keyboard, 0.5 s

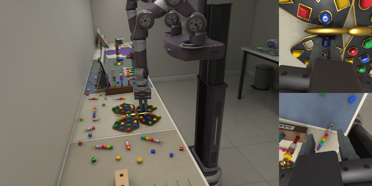R -41 449 1523, 1 100 0, 84 0 55, 50. L -11 577 1101, 0 100 0, -100 0 5, 16. Base. Camera 599, -2 40 92, 100 6 0

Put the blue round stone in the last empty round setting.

L> z15
